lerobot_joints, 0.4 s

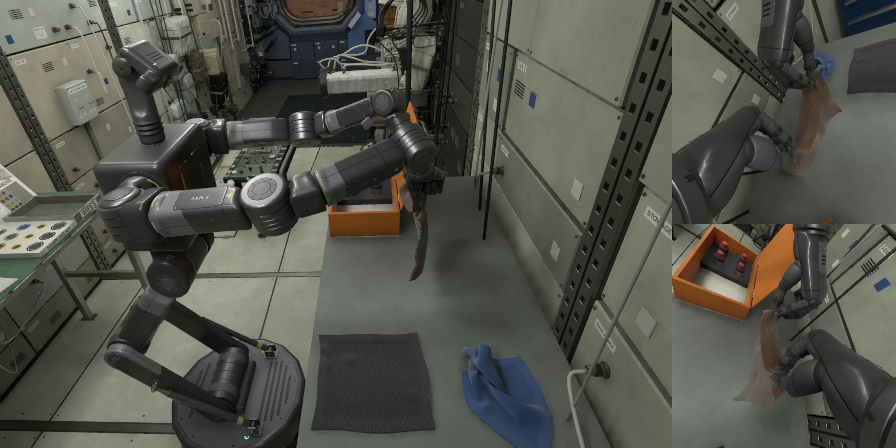R joints 97 11 -73 32 104 -77 -46, 655 -80 292, 1 0 -100, 40 92 0, 0, tips 12 35 125, 22 50 125, 8 51 127, -10 43 56, -22 42 51. L joints 88 10 -53 47 71 -78 -15, 658 52 288, -1 0 -100, -69 73 1, 2, tips 17 -32 126, 26 -48 125, 7 -49 126, -10 -43 56, -22 -42 51. Torso joints 319. Base. Camera 531 -920 797, -8 83 -55, 100 5 -7
{"right_j1.pos": 96.8, "right_j2.pos": 11.0, "right_j3.pos": -73.2, "right_j4.pos": 32.3, "right_j5.pos": 103.7, "right_j6.pos": -77.4, "right_j7.pos": -45.9, "right_grip.pos": 0, "right_thumb_x.pos": 12.2, "right_thumb_y.pos": 35.5, "right_thumb_z.pos": 124.7, "right_index_x.pos": 22.4, "right_index_y.pos": 49.6, "right_index_z.pos": 125.1, "right_middle_x.pos": 7.9, "right_middle_y.pos": 51.0, "right_middle_z.pos": 126.6, "right_ring_x.pos": -10.2, "right_ring_y.pos": 43.2, "right_ring_z.pos": 55.9, "right_little_x.pos": -22.0, "right_little_y.pos": 41.5, "right_little_z.pos": 50.9, "left_j1.pos": 88.0, "left_j2.pos": 10.1, "left_j3.pos": -53.5, "left_j4.pos": 47.4, "left_j5.pos": 71.3, "left_j6.pos": -77.6, "left_j7.pos": -15.2, "left_grip.pos": 2, "left_thumb_x.pos": 17.1, "left_thumb_y.pos": -32.0, "left_thumb_z.pos": 126.3, "left_index_x.pos": 26.4, "left_index_y.pos": -47.9, "left_index_z.pos": 124.9, "left_middle_x.pos": 7.0, "left_middle_y.pos": -49.4, "left_middle_z.pos": 126.0, "left_ring_x.pos": -10.1, "left_ring_y.pos": -42.6, "left_ring_z.pos": 56.0, "left_little_x.pos": -21.9, "left_little_y.pos": -41.9, "left_little_z.pos": 51.1, "t1.pos": 318.9, "forward.pos": 0.0, "left.pos": 0.0, "turn_left.pos": 0.0}

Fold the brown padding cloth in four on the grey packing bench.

{"right_j1.pos": 93.7, "right_j2.pos": 12.6, "right_j3.pos": -74.8, "right_j4.pos": 35.5, "right_j5.pos": 104.4, "right_j6.pos": -74.4, "right_j7.pos": -45.6, "right_grip.pos": 0, "right_thumb_x.pos": 17.9, "right_thumb_y.pos": 61.5, "right_thumb_z.pos": 114.2, "right_index_x.pos": 20.2, "right_index_y.pos": 39.2, "right_index_z.pos": 120.4, "right_middle_x.pos": 4.6, "right_middle_y.pos": 36.6, "right_middle_z.pos": 118.5, "right_ring_x.pos": -10.7, "right_ring_y.pos": 42.8, "right_ring_z.pos": 55.5, "right_little_x.pos": -21.6, "right_little_y.pos": 41.5, "right_little_z.pos": 50.8, "left_j1.pos": 84.2, "left_j2.pos": 11.8, "left_j3.pos": -55.1, "left_j4.pos": 51.2, "left_j5.pos": 70.9, "left_j6.pos": -74.5, "left_j7.pos": -14.1, "left_grip.pos": 0, "left_thumb_x.pos": 18.2, "left_thumb_y.pos": -63.3, "left_thumb_z.pos": 114.6, "left_index_x.pos": 20.0, "left_index_y.pos": -36.4, "left_index_z.pos": 120.0, "left_middle_x.pos": 4.7, "left_middle_y.pos": -36.7, "left_middle_z.pos": 118.7, "left_ring_x.pos": -10.6, "left_ring_y.pos": -42.2, "left_ring_z.pos": 56.5, "left_little_x.pos": -21.6, "left_little_y.pos": -41.9, "left_little_z.pos": 51.1, "t1.pos": 318.9, "forward.pos": -0.1, "left.pos": 0.1, "turn_left.pos": 0.0}
